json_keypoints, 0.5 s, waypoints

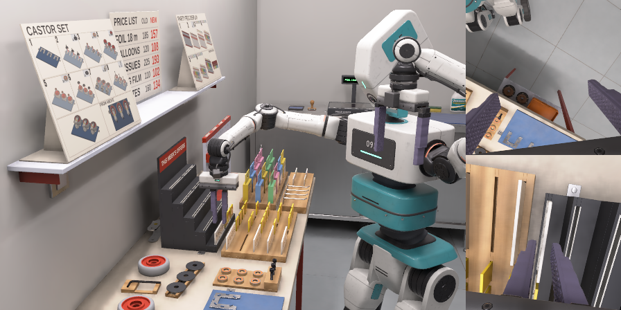R 560 -281 90, 0 0 -100, 78 -63 0, 22. L 330 300 444, 0 0 -100, 0 100 0, 128. Base. Camera 1277 1258 807, -43 -86 -27, -89 45 -1
{"right": {"points": [560.0, -281.7, 209.6, 543.8, -268.2, 89.7, 576.4, -294.6, 89.6]}, "left": {"points": [329.7, 300.3, 563.6, 329.7, 374.1, 443.5, 329.8, 226.1, 443.7]}, "base": [0.0, 0.0, 0.000]}

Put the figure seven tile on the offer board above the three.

{"right": {"points": [392.7, -287.3, 221.7, 365.3, -287.9, 103.0, 397.9, -314.3, 103.0]}, "left": {"points": [329.6, 300.2, 563.6, 329.7, 374.0, 443.6, 329.8, 226.0, 443.7]}, "base": [0.1, -0.1, 0.000]}
